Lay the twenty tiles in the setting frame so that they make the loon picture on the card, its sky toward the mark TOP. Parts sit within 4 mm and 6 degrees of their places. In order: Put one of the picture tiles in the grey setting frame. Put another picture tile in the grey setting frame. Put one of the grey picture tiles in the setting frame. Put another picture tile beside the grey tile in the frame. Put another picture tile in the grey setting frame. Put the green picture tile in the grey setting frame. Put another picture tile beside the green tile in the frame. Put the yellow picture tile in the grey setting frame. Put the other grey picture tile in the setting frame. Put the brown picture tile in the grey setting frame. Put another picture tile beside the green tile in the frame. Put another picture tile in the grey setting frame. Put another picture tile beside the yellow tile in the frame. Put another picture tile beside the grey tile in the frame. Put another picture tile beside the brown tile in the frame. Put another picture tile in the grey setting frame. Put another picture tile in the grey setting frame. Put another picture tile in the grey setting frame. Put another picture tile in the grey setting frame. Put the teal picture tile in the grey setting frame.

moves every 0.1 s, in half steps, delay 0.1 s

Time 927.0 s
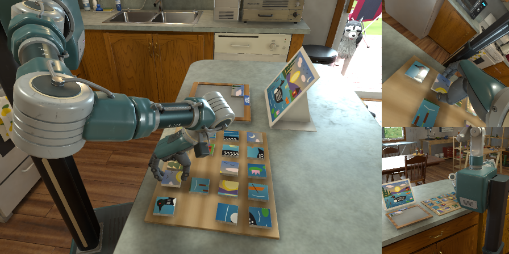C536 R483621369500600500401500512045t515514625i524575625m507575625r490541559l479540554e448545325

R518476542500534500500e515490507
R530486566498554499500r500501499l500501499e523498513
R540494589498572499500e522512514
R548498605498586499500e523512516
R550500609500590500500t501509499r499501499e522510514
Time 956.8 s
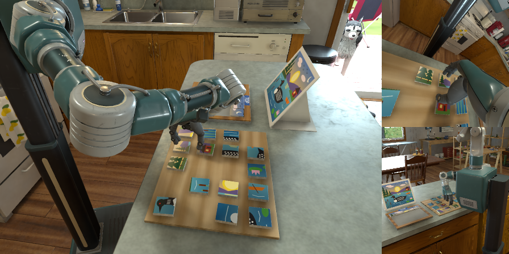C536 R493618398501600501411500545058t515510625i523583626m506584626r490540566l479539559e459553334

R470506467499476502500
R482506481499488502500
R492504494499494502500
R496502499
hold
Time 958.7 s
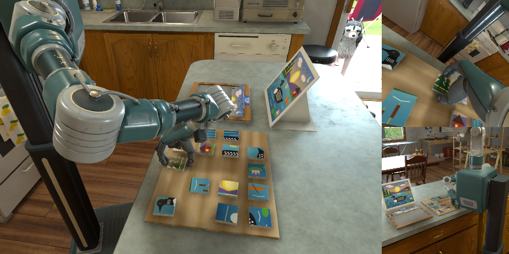C536 R485626387500600500402500522058t515510625i523583626m507583626r490540566l479539559e456554332

Ri500489500m500488500
Rt500511500i500494500m500494500
Rt499501499i500499499m500499499
R497504500t500506499i500497499m500497499r500501499l500500499
Rt500508499i500496499r500500497l501500497
Rt500509499i500495499m500496499
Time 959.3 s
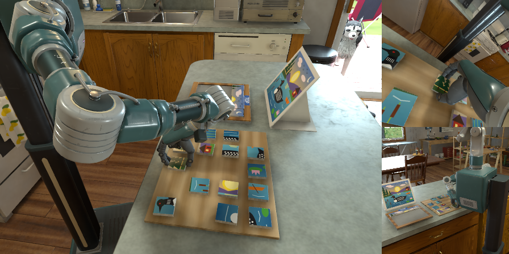C536 R485626387500600500402500522047t515513624i524575625m507575625r490540565l478539559e456554332

R497500500r500500497l501501497
R497494500r500500497
R496484502r500500497l500500498
R498474503t501509499r500500497l500500498
R498468506500502500500
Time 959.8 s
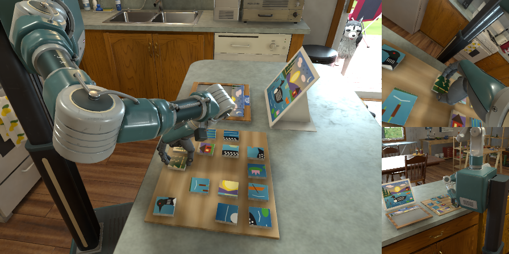C536 R485625387500600500402500522046t515514624i524574625m507575625r490540560l479540555e456554332

R501466511500508500500m499496499r500501498l500501498
R508470526500520500500
R515476547500534500500
R523486571500552500500r499501499l500501499
R532494596498570499500e521506516
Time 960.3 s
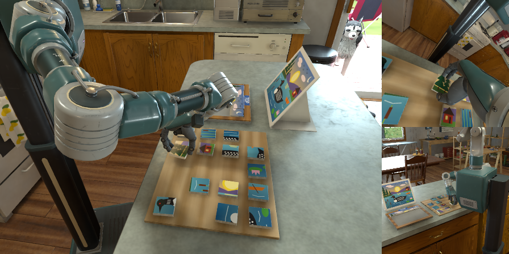C536 R488618393500600500408500539046t515514624i524574625m506575625r490541558l479541552e456552332

R537500609498582499500
R541500615500586497500r500502499
R539500616500588497500
R541500615500588497500
R538500615500586497500
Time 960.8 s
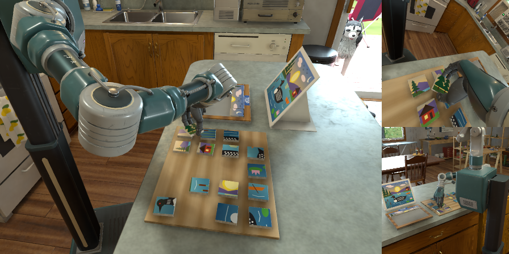C536 R498618421499600499456501590046t515514624i524574625m506575625r490543557l478541551e462556337

R537500612500586497500e533506533
R537500609501584496500
R537498606501580496500e538524552
R535500605500578497500e535554570
R537500609500582497500e536566588
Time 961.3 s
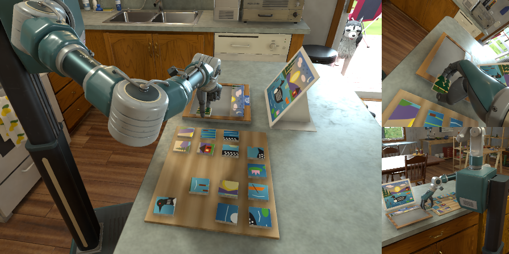C536 R508617448499600499526501596046t515514624i524574625m506575625r490543557l478541551e471559347

R539500613499586494500
R541498617499588494500
R541498617499588494500
R541498617498588496500
R539500613498588496500
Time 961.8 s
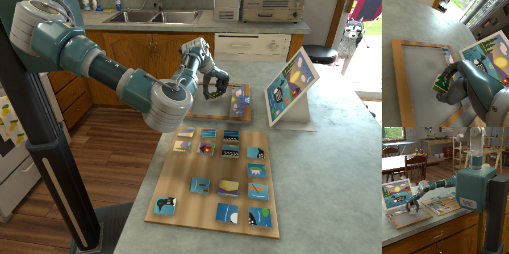C536 R519618476498600500585501553046t515514624i524574625m506575625r490543557l478541551e481574377

R537500606498582496500e507508672
R532502593498572496500e495494658
R525502572498556496500e490486628
R517504553498542496500e490480598
R510504533498528496500e496478565
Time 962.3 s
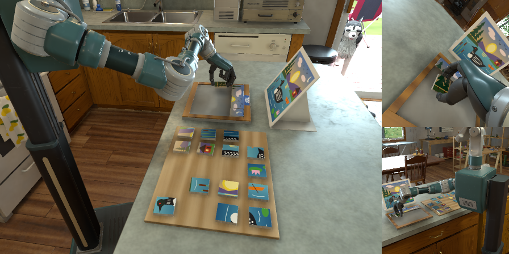C536 R527618499498600500600502495046t515514624i524574625m506575625r490543557l478541551e483576416

R505502516500516497500e499480537
R502502507e502484517
R500502503500502500500e504486508
hold
hold
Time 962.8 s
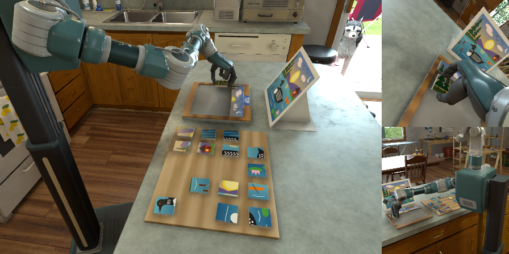C536 R529619503499600500599501484046t515514624i524574625m506575625r490543557l478541551e482571425

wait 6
R498498499
hold
hold
R497500500
R496506502
R495514504e501496506
R495520504t502509499i499495499m501496499e502492507
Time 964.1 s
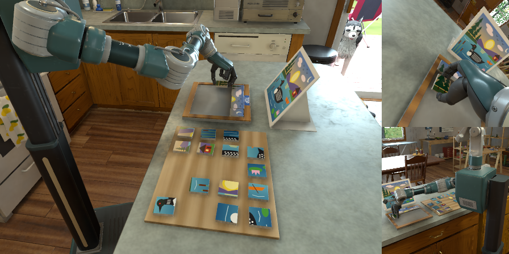C536 R529620503499600500599501484046t515514624i524574625m506575625r490543557l478541551e483571425

R498520503500500497500e502492504
R498514506e501492508
R498506509e501488511
R500502507e503486510
R498504503e502490504
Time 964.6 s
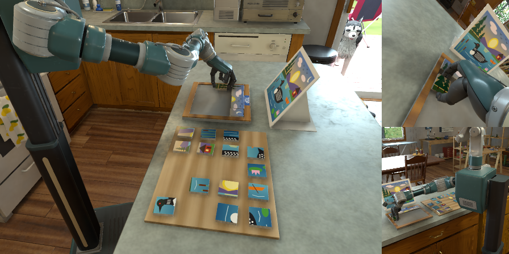C536 R529624504500600499599500484045t516514624i524574625m507575625r490543557l478541551e483569426

Re500494503
hold
hold
hold
R497498500500500497500t500507500i499496500m500497500
R497496500499500494500t500502500i500499500m500499500
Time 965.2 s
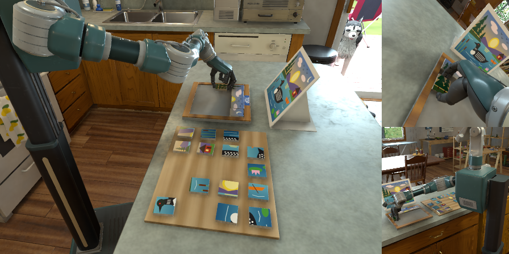C536 R529625504500600500599500484045t516514624i523574625m507575625r490543557l478541551e484568427

R494494498499500484500t500499500i500501500m500501500
R492490494498500476500t500499500i500501500
R492492494497500478500t500498500i500502500m500502500
R499494494495500484500t500498500i500503500m500503500
R511498496t500497500i500507500m500507500r500500503l500499502
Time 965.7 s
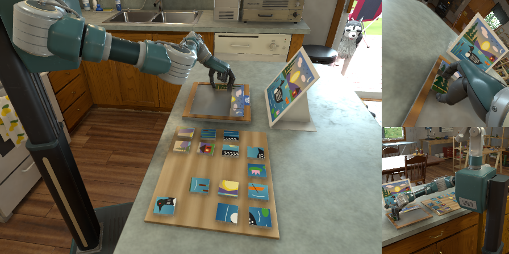C536 R528623504512599499598488485048t516512624i523575625m507576625r490543557l478541551e484568425

R521498496t499499500r500498506l501498506
R524498496i500504500m499504500r500499504
R521498499r500497504l500500503
R514498498501500498500r500498503l500500502
R506498499r500499503
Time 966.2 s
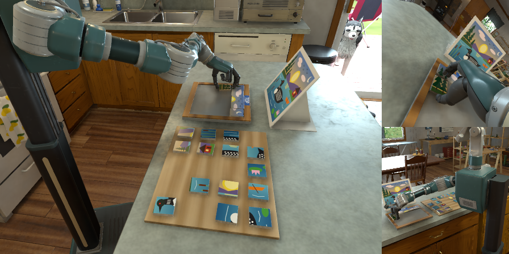C536 R533623502517599497597483485058t515510624i523583625m506583625r490541562l479540557e484568426

R500500500
Rr500500502l500500501
Rt500501500r500500501
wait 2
R496496499t500502500
R493492500
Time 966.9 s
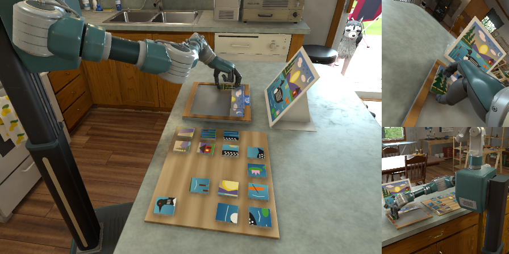C536 R534623502517598498597483485058t515509624i523583625m506583625r490540566l478539559e484568426

R491480495499494504500
R490470487500488510500t500499500e518480471
R486472469500474513500t500499500e526480434
R479482451502456514500e527486402
R469492428499436514500e522488363
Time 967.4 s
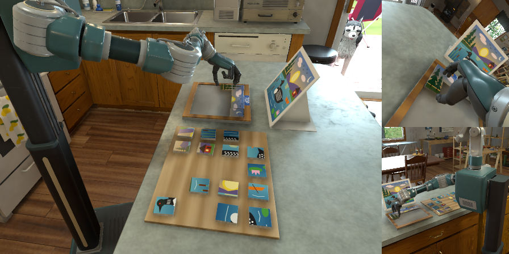C536 R532618499511599499599489498058t515510624i523583625m506583625r490540566l478539559e487565419

R462496412497420513500e512482343
R455500405497412513500e500474339
R454500406496410512500
R454500406495410509500
R454500409498410506500
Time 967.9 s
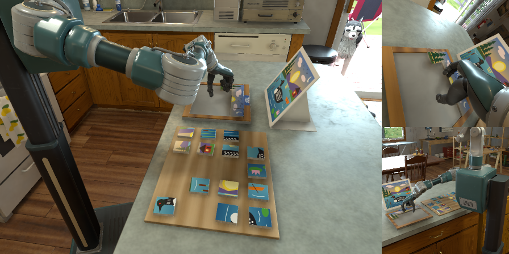C536 R522617476501600500578499563058t515510624i523583625m506583625r490540566l478539559e489559382

R456500413500416503500e471448400
R458498420502422504500e474448422
R463498424500428503500
R463500426500428503500
R462500425502426501500
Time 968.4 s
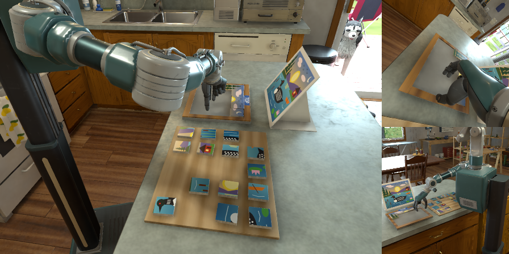C536 R512617455501600499520501598058t515510624i523583625m506583625r490540566l478539559e482549358

R458498420502420504500
R457498411500414503500
R455500407500410503500
R454500406500408503500
R452500408500408503500
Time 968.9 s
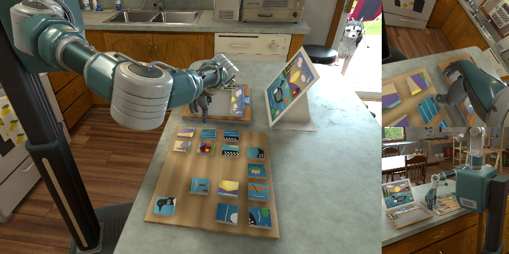C536 R502617433501600500450500587058t515510624i523583625m506583625r490540566l478539559e474551348

R452500408500410503500
R456504413500418503500
R463506421499426502500e493490490
R469506438499440502500
R477506454497454500500
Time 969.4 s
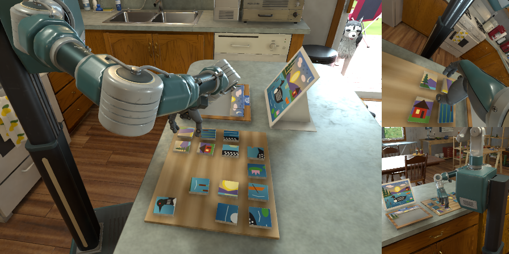C536 R492618413501600501408500538058t515510624i523583625m506583625r490540566l478539559e470550343

R485508471496470502500
R491506483497482500500
R495504494499492502500
R494502498
hold
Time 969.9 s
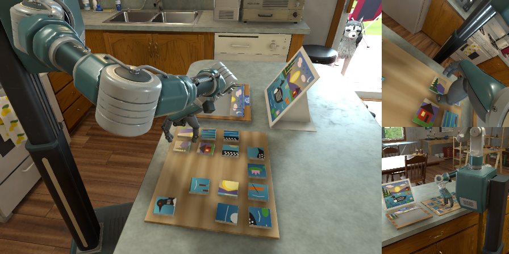C536 R489620406500600500401500514058t515510624i523583625m506583625r490540566l478539559e470550342

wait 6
R498498503
hold
hold
hold
R496512505500498500500
R496524505
R495532504
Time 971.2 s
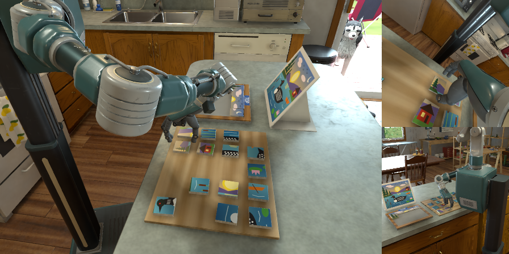C536 R488620406499600500401499514058t515510624i523583625m506583625r490540566l478539559e470550343

R497528500
R497520500
R498512503
R498504503
hold
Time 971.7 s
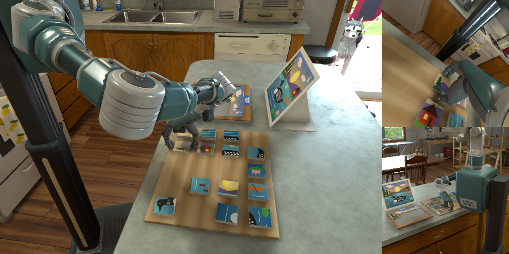C536 R488626406499600500401499513058t515510624i523583625m506583625r490540566l478539559e470553344

hold
Rt499506500i500494500m500494500
Rt499511500i500489500m500489500
Rt499512500i500488500m500488500
Rt499512500i500495500m500495500
Rt500502500i500500499m500500499
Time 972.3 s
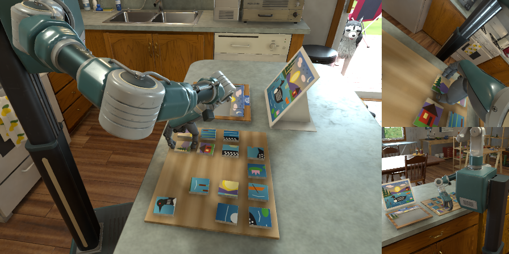C536 R489626406500600500401500513046t515513625i524574626m506575626r490540566l478539559e471553344

Rt500507499i500498499m500498499r500501498l501500499
Rt500508499m500497499r500500497l501500497
Rt500509499i500496500m500496499r500500497
R496500502r500500497l501500498
R494494501t500510499r500500497l500500498
R496484502i499496499m500496499r500500497l500500498
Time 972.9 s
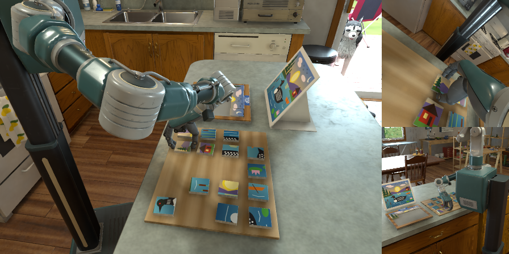C536 R489626406500600500401500513046t515513625i524574625m506574625r490540563l479539556e471553344

R499474502r500500497l500500498
R499468504500502500500l500501498
R501466508500508500500
R505470519498520499500i500496500r500501499l500501498
R512476534498534499500
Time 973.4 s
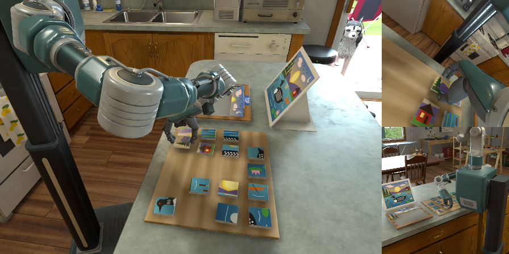C536 R488621407500600500401499514046t515514624i523574625m506574625r490540559l478540553e470551343

R520486553498552499500e506494505
R529494570500572500500t501509499r500501499l500501500e507500508
R535498580498584499500e504504505
R534500584500590497500e500508503
R534502584500590497500r499501499e504504505
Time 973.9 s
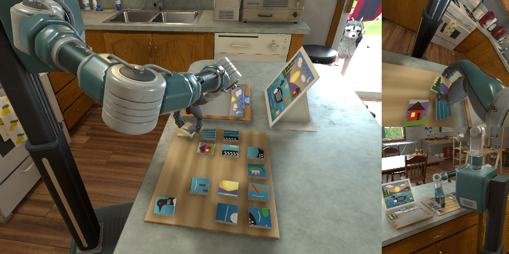C536 R495617420499600499421500561046t515514624i524574626m506574625r490541557l478542552e472550345

R534500584501590498500e505500506
R535498585500588497500
R533500581500586497500
R530500579501582496500
R528500575501578496500e519510527
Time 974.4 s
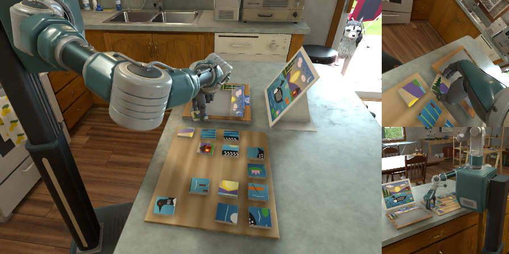C536 R504617441499600499486501599045t516514624i524574626m506574625r490542557l478542552e474550348

R528500575500576497500e518542539
R530500579500580497500e515572552
R535498582500588497500e521572571
R535498585499592494500
R537498586499592494500
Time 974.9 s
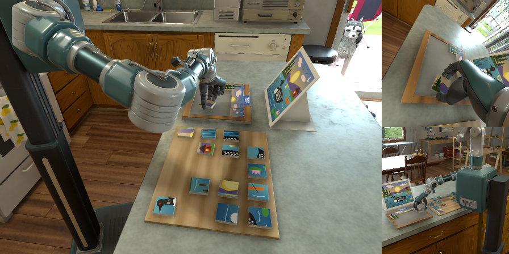C536 R512617460498600499553502585045t516514624i524574626m506574625r490542557l478542552e479561360

R536500588499590494500
R537500586498590496500
R532500580498584496500e516524643
R528502572498576496500e512504635
R522502557498562496500e506494613
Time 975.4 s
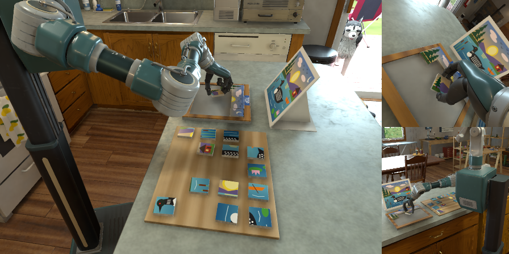C536 R521618479498600500595501530046t516514624i524574626m506574625r490542557l478542552e486571391

R517502543500548497500e499496590
R509504527498530499500
R505504516498518499500
hold
R499500504
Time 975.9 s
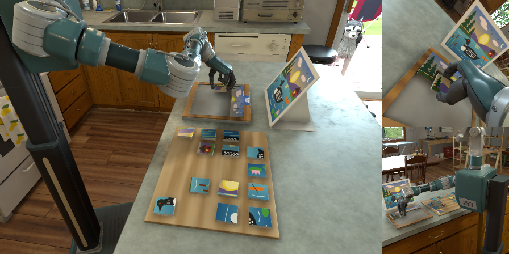C536 R526619491499600500599501486045t516514624i524574626m506574625r490542557l478542552e486571411

hold
hold
hold
R497500500500502500500
hold
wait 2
